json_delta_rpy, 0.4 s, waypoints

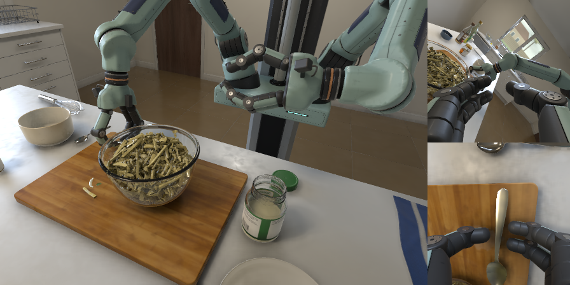R 751 -314 29, 23 3 -97, -97 7 -22, 26, tips 0 -25 158, 15 24 160, -15 24 160. L 705 9 275, 6 -99 -11, -60 -12 79, 23, tips 0 24 177, 15 -22 178, -15 -22 178. Camera 1202 176 459, -77 -32 -56, -41 91 5

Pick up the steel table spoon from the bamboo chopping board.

{"right": {"position": {"x": 1.8, "y": 0.9, "z": -4.0}, "rotation": {"roll": 0.0, "pitch": -0.1, "yaw": 0.0}, "grip": 0.13, "thumb": {"thumb_x": 0.0, "thumb_y": 4.0, "thumb_z": 0.0}, "index": {"index_x": 0.0, "index_y": -4.6, "index_z": -0.1}, "middle": {"middle_x": 0.0, "middle_y": -4.5, "middle_z": 0.0}}, "left": {"position": {"x": -0.6, "y": 0.4, "z": 0.8}, "grip": 0.16, "thumb": {"thumb_x": 0.0, "thumb_y": -0.4, "thumb_z": -0.5}, "index": {"index_x": 0.0, "index_y": -0.2, "index_z": -0.2}, "middle": {"middle_x": 0.0, "middle_y": -0.2, "middle_z": -0.2}}}
